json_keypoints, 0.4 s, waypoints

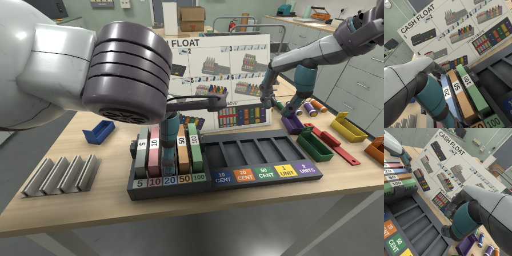R 603 -269 149, 0 -1 -100, 91 41 0, 26, tips 21 36 153, 30 81 155, 6 83 154. L 576 12 80, 5 0 -100, -100 0 -5, 119, tips 22 22 148, 30 -139 150, 5 -135 153. Base. Head -7 39. Camera 267 -10 368, 78 -9 -62, -12 -99 0
{"right": {"points": [602.5, -268.8, 268.9, 582.0, -278.8, 148.8, 624.0, -260.1, 148.9], "thumb": [21.5, 35.7, 152.9], "index": [30.2, 81.3, 154.6], "middle": [6.3, 82.8, 154.1]}, "left": {"points": [569.5, 12.2, 199.7, 506.2, 12.4, 76.3, 645.0, 12.5, 83.5], "thumb": [22.1, 22.1, 147.8], "index": [30.0, -139.1, 149.7], "middle": [5.3, -134.9, 152.7]}, "base": [0.0, 0.0, 0.000], "head": [-0.120, 0.673]}

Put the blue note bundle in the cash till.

{"right": {"points": [601.6, -329.8, 249.4, 578.8, -327.1, 129.4, 624.9, -332.8, 129.5], "thumb": [21.4, 34.6, 153.3], "index": [30.2, 80.9, 154.6], "middle": [5.8, 81.3, 154.5]}, "left": {"points": [569.2, 12.3, 200.7, 506.0, 12.7, 77.3, 644.8, 12.7, 84.4], "thumb": [22.0, 25.9, 144.4], "index": [30.0, -146.1, 144.7], "middle": [5.8, -140.8, 148.4]}}
